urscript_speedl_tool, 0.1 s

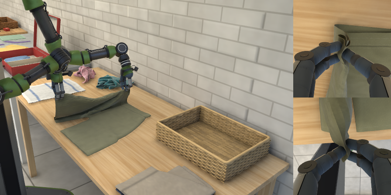R -442 600 1349, -4 100 4, 62 6 -78, 0, tips 0 -2 144, 12 13 146, -12 12 146. L -112 663 1619, -6 99 8, 62 10 -78, 0, tips 0 8 144, 12 -9 147, -12 -9 146. Base. Camera 777, 1 41 91, 100 -2 0

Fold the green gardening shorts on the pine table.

speedl(in_tool([0.004, 0.124, -0.010, 0.04, 0.00, 0.00]), a=5) # right
rq_move(255) # right
set_thumb([0.000, 0.000, 0.000]) # right
set_index([0.000, 0.000, 0.000]) # right
set_middle([0.000, 0.000, 0.000]) # right
speedl(in_tool([0.004, 0.076, -0.005, 0.14, 0.00, -0.01]), a=5) # left
rq_move(255) # left
set_thumb([0.000, 0.000, 0.000]) # left
set_index([0.000, 0.000, 0.000]) # left
set_middle([0.000, 0.000, 0.000]) # left
set_base([0.000, 0.000, 0.00])
